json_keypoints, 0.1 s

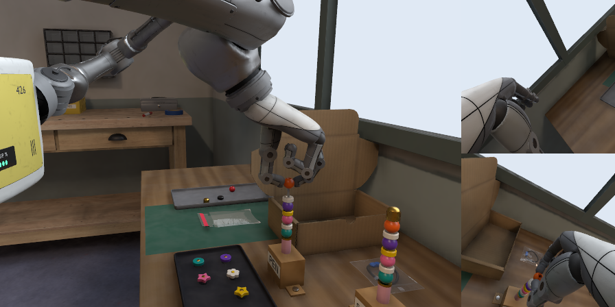R 656 -194 159, 0 12 -99, 100 0 0, 3, tips 18 38 122, 19 65 123, 7 49 67, -11 47 60. L 548 460 338, 0 0 -100, -100 0 0, 104, tips 9 10 133, 25 -112 135, 6 -113 135, -11 -113 131. Camera 559 -678 323, 2 97 -23, 100 -2 0
{"right": {"points": [656.7, -208.3, 277.7, 645.0, -194.0, 158.6, 667.8, -194.1, 158.5], "thumb": [17.6, 37.7, 122.1], "index": [18.5, 64.8, 123.4], "middle": [6.7, 48.7, 67.3], "ring": [-11.1, 46.6, 60.0]}, "left": {"points": [548.4, 460.4, 458.1, 486.1, 460.2, 338.3, 609.8, 460.2, 337.9], "thumb": [8.8, 10.0, 133.1], "index": [24.9, -112.4, 134.9], "middle": [6.5, -112.6, 135.3], "ring": [-11.3, -113.2, 131.3]}}

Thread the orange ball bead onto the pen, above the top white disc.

{"right": {"points": [655.8, -207.8, 270.9, 645.5, -193.4, 151.7, 665.5, -193.5, 151.7], "thumb": [17.3, 44.5, 119.2], "index": [19.5, 57.8, 119.8], "ring": [-11.1, 46.6, 59.9]}}
